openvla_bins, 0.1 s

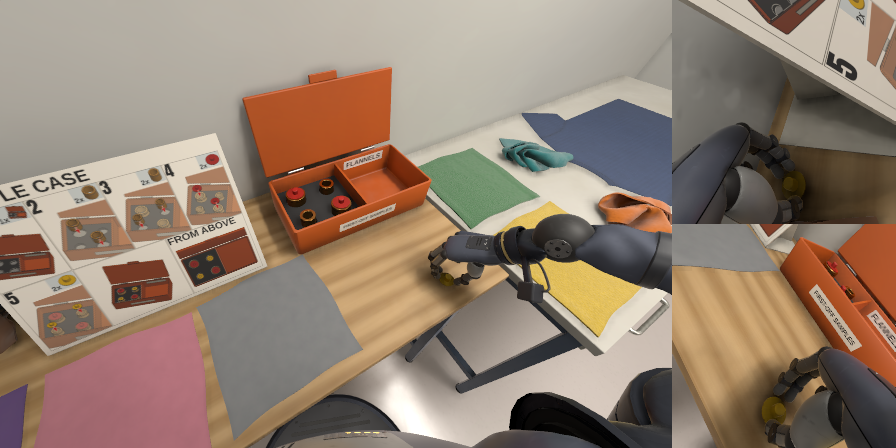R 245 113 572, 0 64 77, -85 -41 34, 26, tips 16 26 124, 24 67 125, 6 67 125, -10 40 66, -21 39 60. L -645 152 539, 0 64 77, -37 71 -60, 26, tips 15 -26 124, 24 -67 126, 6 -67 126, -10 -40 66, -22 -39 59. Base. Head -8 50. Camera 1384, 0 -64 -77

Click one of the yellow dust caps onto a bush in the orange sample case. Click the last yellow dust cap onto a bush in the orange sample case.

128 128 128 128 128 128 70 128 128 128 128 128 128 128 128 128 128 128 128 128 128 128 129 128 128 128 128 128 69 128 128 128 128 128 128 128 128 128 128 128 128 128 128 128 128 128 128 128 128
